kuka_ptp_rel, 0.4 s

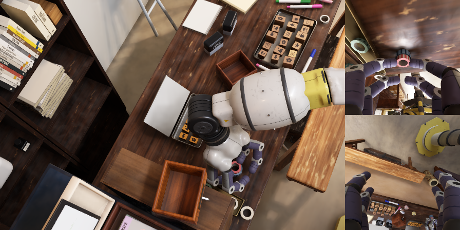R joints 119 28 -82 105 -63 93 104, 550 -60 202, 7 16 -98, -93 37 0, 202, tips 29 -117 235, 29 116 235, -29 116 235, -29 -116 235. L joints 125 -13 112 101 -138 -93 51, 467 627 33, -35 -25 -90, 59 -81 0, 31, tips 29 30 211, 29 -27 211, -29 -19 209, -29 19 209. Torso joints 427. Camera 200 794 1279, 40 0 -92, -29 -95 -12

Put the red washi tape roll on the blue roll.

R: PTP_REL {A1 0.01, A2 0.05, A3 0.02, A4 0.05, A5 0.01, A6 0.00, A7 0.01}
L: PTP_REL {A1 0.04, A2 -0.05, A3 -0.02, A4 0.06, A5 -0.01, A6 0.00, A7 -0.01}
L: GRIP(55.7)
L: SET_thumb({thumb_x 0.0, thumb_y 12.3, thumb_z 4.5})
L: SET_index({index_x 0.0, index_y -13.8, index_z 2.9})
L: SET_middle({middle_x 0.0, middle_y -16.6, middle_z 1.6})
L: SET_ring({ring_x 0.0, ring_y 16.6, ring_z 1.6})
